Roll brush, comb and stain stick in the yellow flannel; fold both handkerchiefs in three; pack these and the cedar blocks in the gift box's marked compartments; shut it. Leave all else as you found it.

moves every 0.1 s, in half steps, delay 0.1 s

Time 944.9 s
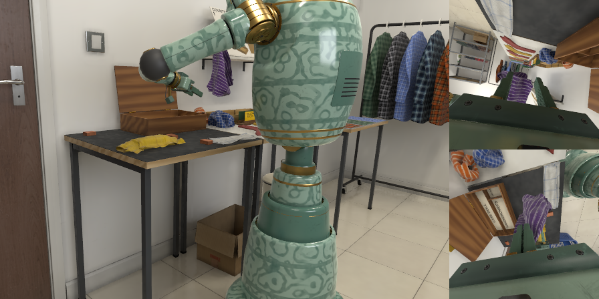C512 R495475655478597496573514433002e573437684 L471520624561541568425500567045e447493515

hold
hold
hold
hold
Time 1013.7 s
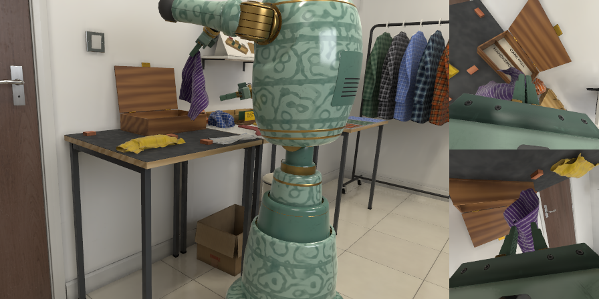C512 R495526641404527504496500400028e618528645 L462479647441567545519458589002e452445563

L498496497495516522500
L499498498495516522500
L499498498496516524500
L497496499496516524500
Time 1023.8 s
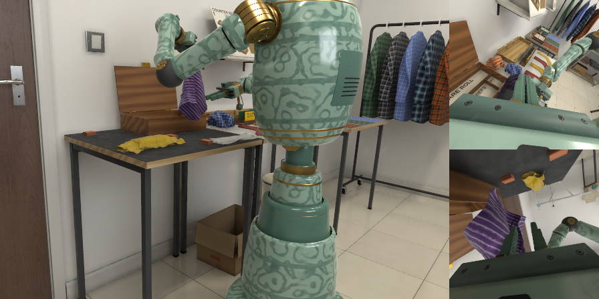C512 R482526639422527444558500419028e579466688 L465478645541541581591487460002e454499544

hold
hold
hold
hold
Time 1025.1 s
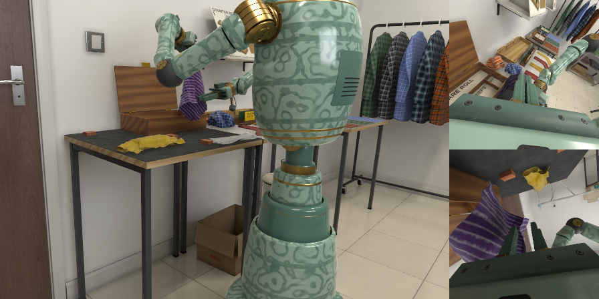C512 R473527635421527444558500418028e571469686 L465478645541541581591487460002e454499544

R478506483502502499500
R480508484
R484506489
R487504491
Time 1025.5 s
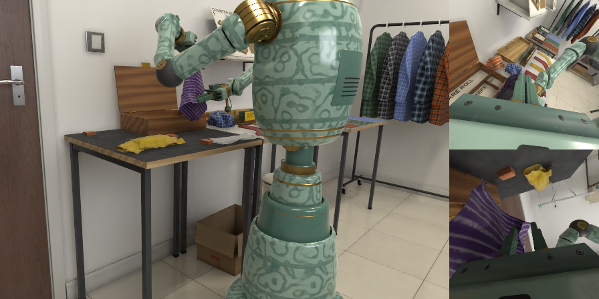C512 R467528632421528445557500418028e567472683 L465478645541541581591487460002e454499544

R491502494
hold
hold
hold
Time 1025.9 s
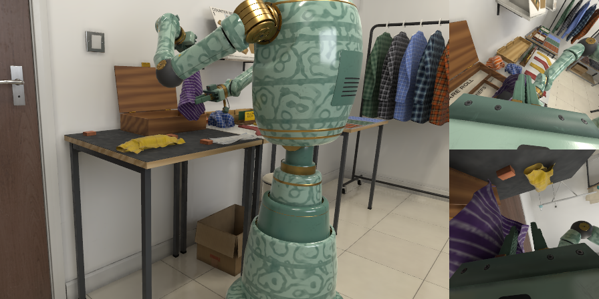C512 R465529630421528445557500418028e565473682 L465478645542541581591487460002e454499544

hold
hold
hold
hold
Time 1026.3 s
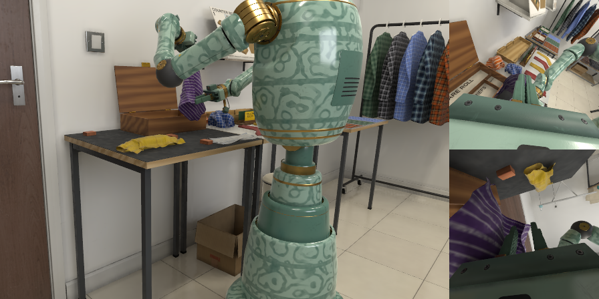C512 R465529630421528445557500418028e565473682 L465478645542541581591487460002e454499544

hold
hold
hold
hold
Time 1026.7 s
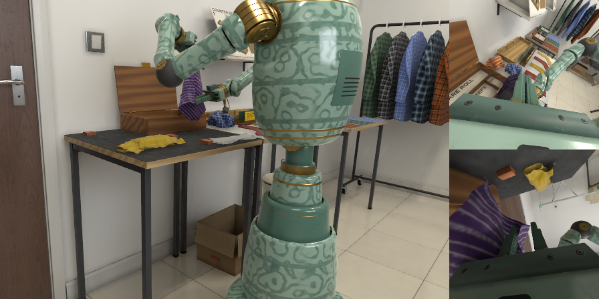C512 R465529630421528445557500418028e565473682 L465478645542541581591487460002e454499544

hold
hold
hold
hold
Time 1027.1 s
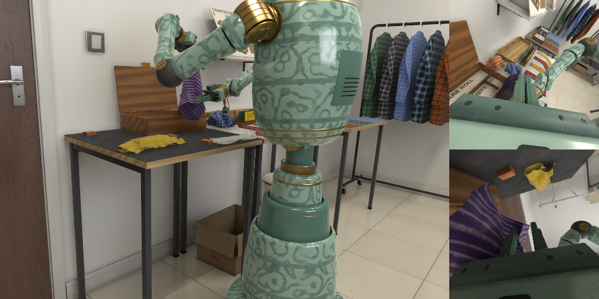C512 R465529630421528445557500418028e565473682 L465478645542541581591487460002e454499544

R497502499500500500497
R496504500
R497502499500500500497
hold
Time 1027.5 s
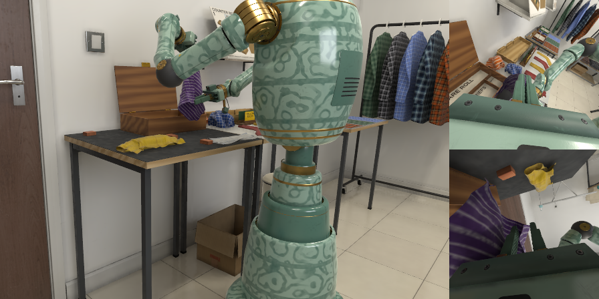C512 R465530630421528445557500418025e564473682 L465478645541541581591487460002e454499544

R500500500500500500497
hold
R500498500500500500497
hold
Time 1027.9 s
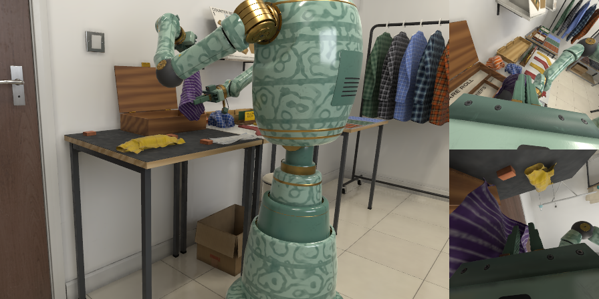C512 R464530630421528445557500418019e564473682 L465478645541541581591487460002e454499544

R503500501500500500497
hold
R500498500500500500497
hold
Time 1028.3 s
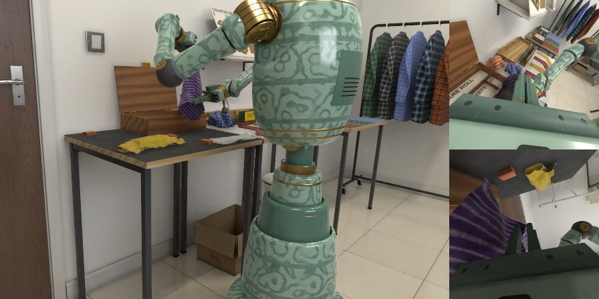C512 R465530630421528445557500418013e564473682 L465478645542541581591487460002e454499544

R500500500500500500497
R502500499
R502498499500500500497
Re496494500
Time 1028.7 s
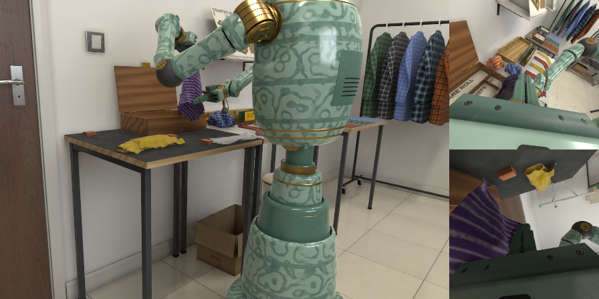C512 R464530630421528445557500418003e564473682 L465478645542541581591487460002e454499544

hold
hold
hold
R502500499500500500508
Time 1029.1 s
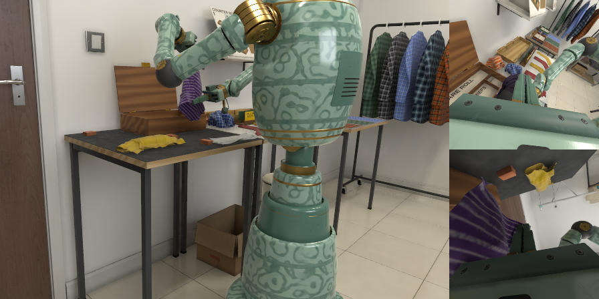C512 R464530630421528445557500418002e563472682 L465478645542541581591487460002e454499544

R502500499500500500504
hold
hold
hold
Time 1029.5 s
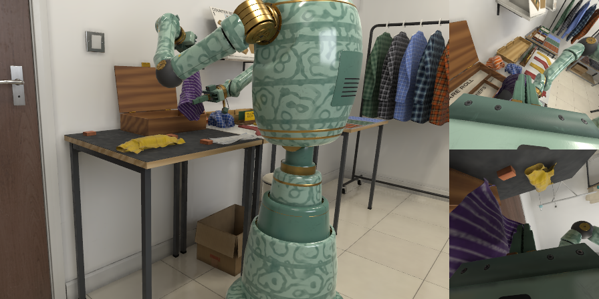C512 R465530630421528445557500418002e563472682 L465478645542541581591487460002e454499544

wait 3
R500498500 L501500497498498501500
L499500498495496503500
R501496502502500499500 L499502498490494504500
R500496504 L499504498489492505500
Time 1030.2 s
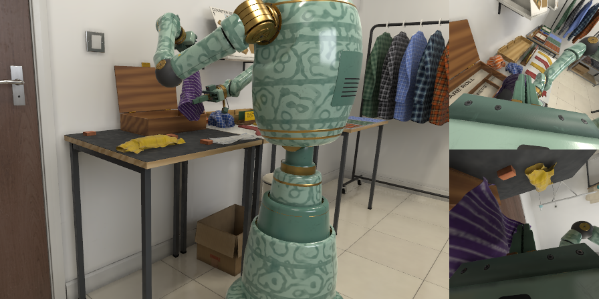C512 R464530631421528445557500418002e563472682 L465478645540543581592487462002e453498544

R502496506501500497500 L498504497487490506500
R503496505502500496500 L498502497486490504500
R503494505 L498502497486490504500
R503494505502500499500 L498504497487490506500
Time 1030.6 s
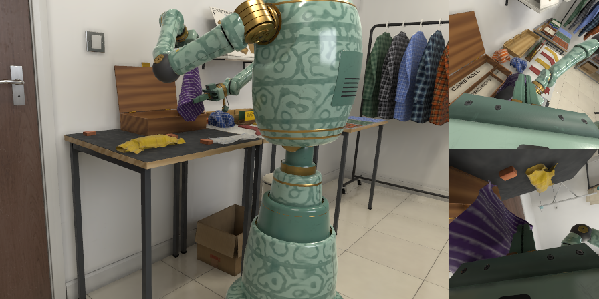C512 R465529632422530446557500418002e563470682 L465479644533552579594487470002e451495544

R504496507502500499500 L498502497487490506500
R504496507501500497500 L498504497487490506500
R504494507501500497500 L498504497486492504500
R504494507503500498500 L498502497486492504500
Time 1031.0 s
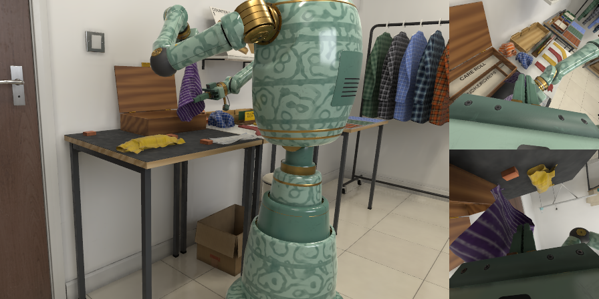C512 R465528633422531446557500418002e563468683 L464480644524561576597488479002e449490544

R505494508503500498500 L498502497487490506500
R505496508 L498502497487488506500
R505496508502498496500 L496502498488486503500
R506496510504498495500 L495502496488482500500
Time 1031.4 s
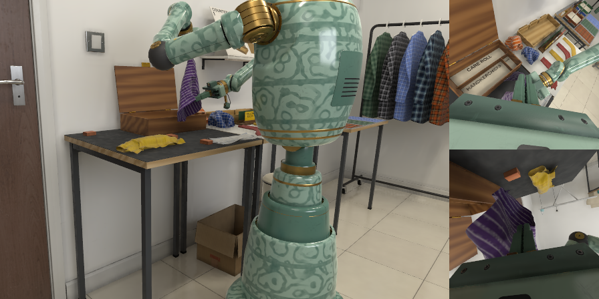C512 R466527635422533446557500418002e564465683 L463481643516569571599490487002e447485546

R508496509505498492500 L497502495490480499500
R509494511505498492500 L498502497490478499500
R510494512505498492500 L496502498488476500500
R510496512505498492500 L496502498488476500500
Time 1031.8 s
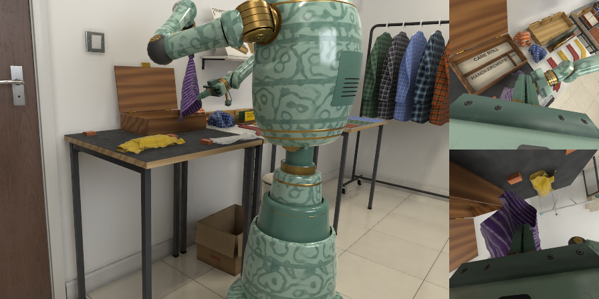C512 R468526638425539446558500419002e563459683 L462481643506575566599489503002e446480547

R511496514507498493500 L497502495490476499500
R513496513507498493500e502476499 L497500495489476497500
R514496515505498492500e504478500 L497500495489476497500
R513496518505498492500e501476497 L498502497490476499500
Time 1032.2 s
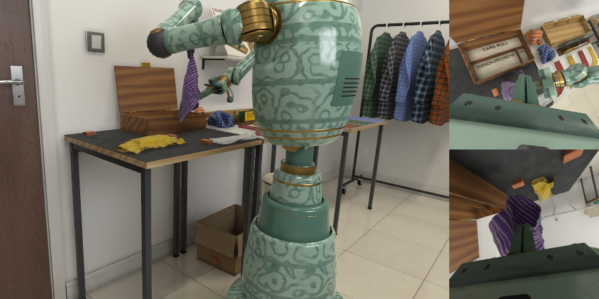C512 R470525641428545447559501419002e563452683 L461482642495580560597489523002e446474549

R513494518505498492500e497472495 L498502497490476499500
R512494516505498492500e500472496 L497502495490476499500
R512494516506498491500e500476496 L497502495490476499500
R512494516507498493500e498472494 L498502494489476497500
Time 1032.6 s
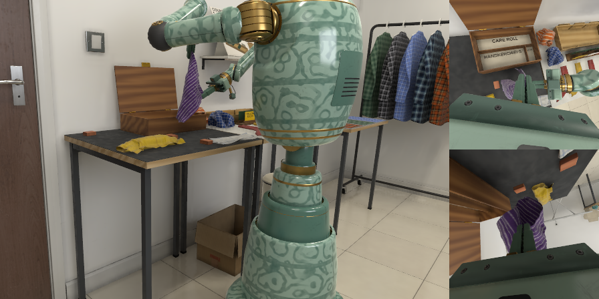C512 R473524645432551448560500420002e563447682 L460483641485584552591491541002e446469552

R512492516507498493500e498474494 L498502494489476497500
R513494518506498491500 L497502495491474496500
R512490519508496490500e499470491 L498500497496472493500
R512490519511496491500e503474493 L500502496498472489500
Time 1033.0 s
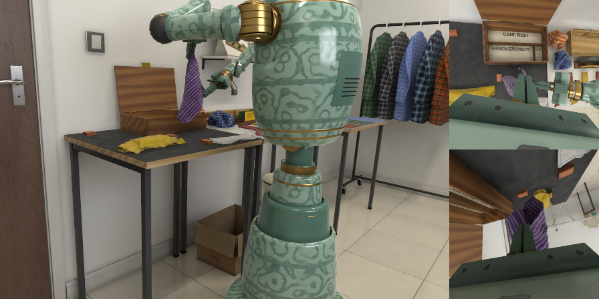C512 R476523649435558450561500421002e563441681 L459483640478588541581493558002e447462555

R513488520512496490500e507476496 L498502497500472488500
R513486520512496490500e511478498 L496502498501470487500
R513486520514496491500e510476496 L498502497501470487500
R514486522514496491500e510478496 L496502498501472487500
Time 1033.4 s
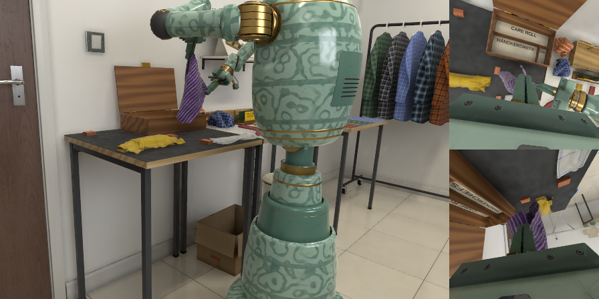C512 R478521654442567454564503423002e565435680 L459484640477590536565486575002e447459556

R512484523512496490500e510480496 L496504498500472488500
R512482523511496491500e508478495 L496506498500470488500
R512482523511496491500e506480494 L494504499503470489500
R511482521512496490500e503482493 L496504498503470489500
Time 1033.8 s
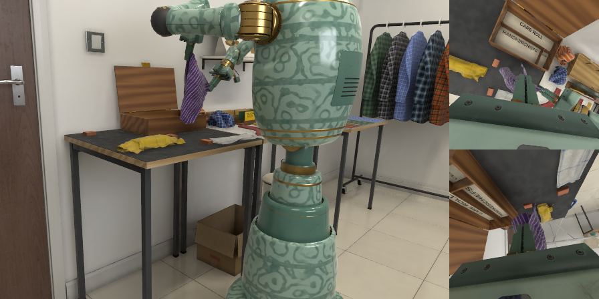C512 R481517659447575459566506425002e567431679 L458485639478592532545480587002e447457557

R511482521512496490500e502480492 L496504498500470488500
R510482520512496490500e502480492 L494504499500472488500
R509484518512496490500e502482492 L496506500501472487500
R507484519514498491500e499484491 L497506499501470487500
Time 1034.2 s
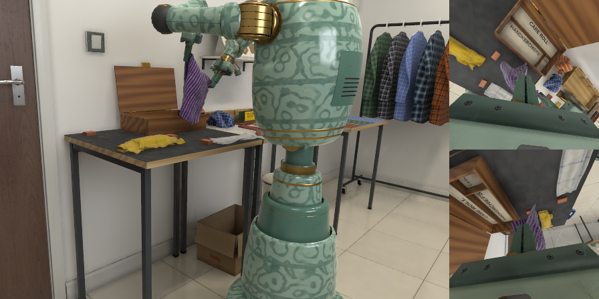C512 R483513664455582465569507428002e568427677 L456486639480594528522477595002e448455557

R506484520514498491500e500480488 L497506499501470490500
R506484517515498490500e493480485 L496506500501470490500
R505484516517500489500e493480485 L496508500503470489500
R506486517519502488500e493482485 L496510500504468491500
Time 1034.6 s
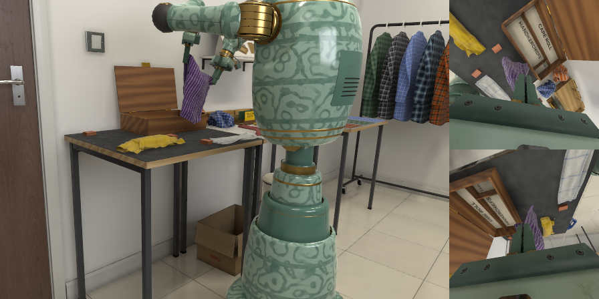C512 R485510668461588473570510430002e567423675 L455488640482595524498475597002e448454558

R505484518517500489500e492482484 L496512500504468491500
R503486517517500489500e489484483 L496514500503468489500
R503484517520500490500e490484485 L494514502503468489500
R503484517520500490500e489484483 L495516503501470490500
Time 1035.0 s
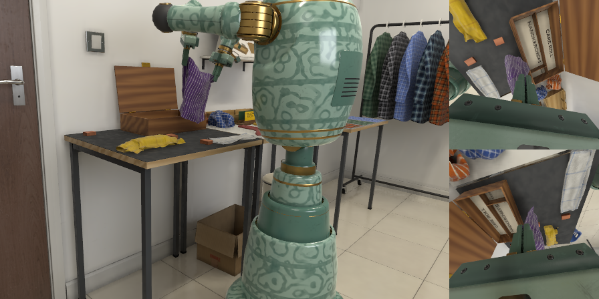C512 R485507672468594486571514431002e565419672 L454491640484596523472474592002e448454558

R505486516517500489500e487486482 L495516503502470492500
R503486517517500489500e487488482 L495518503504468491500
R501484516517502489500e487488482 L495518503503468489500
R501484513517502489500e487490482 L494520502501470490500
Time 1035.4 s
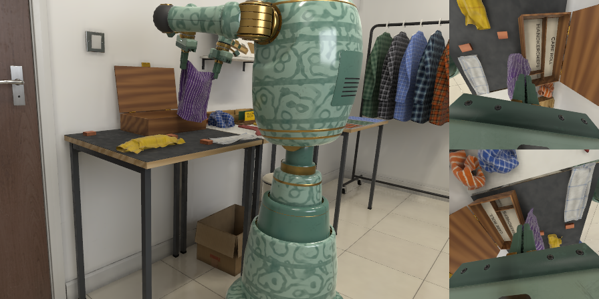C512 R486503676476597499572517433002e563416668 L453495641486597521449475582002e449455559

R500486512516500492500e487490482 L495518503502474492500
R502488511515500493500e489492486 L497514502503478493500
R501490509510500494500e492496491 L497510502501482494500
R500494504507500496500e495500496 L498508501501486497500
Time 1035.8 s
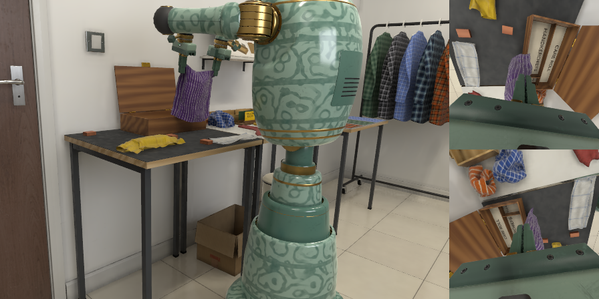C512 R486500679482598511572521434002e560414665 L452499642489597519431478569002e449456560

R501498502
hold
hold
hold
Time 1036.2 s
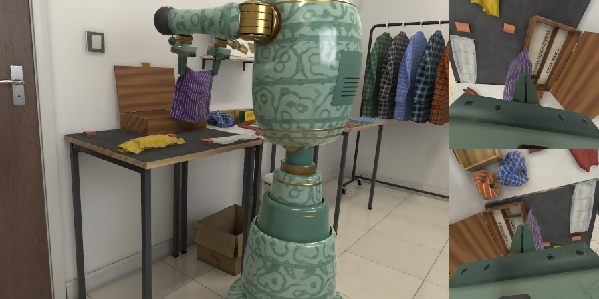C512 R486500680484598514573521435002e559414664 L451500642489598519427479565002e449457560

hold
hold
hold
hold
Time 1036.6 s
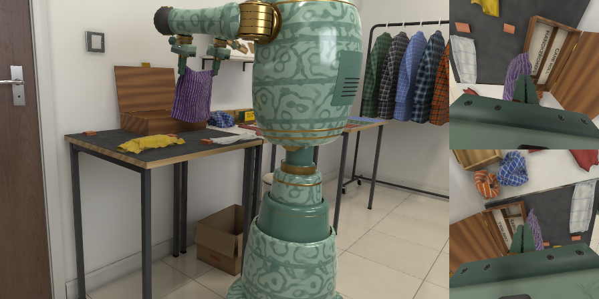C512 R486500680484598514573521435002e559414664 L451500642489598519427479565002e449456560

hold
hold
hold
hold
